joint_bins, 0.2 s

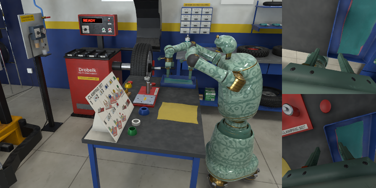R joints 131 21 -105 79 -102 108 -158, 593 -107 116, 0 0 -100, -3 -100 0, 60. L joints 131 -3 -91 93 146 -104 127, 407 -96 116, 0 0 -100, -3 -100 0, 60. Torso joints 170. Base. Camera 495 1641 723, 17 -89 -41, -98 -19 -1

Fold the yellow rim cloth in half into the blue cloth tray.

128 128 128 127 128 128 128 140 128 128 128 128 128 128 128 140 128 126 174 128
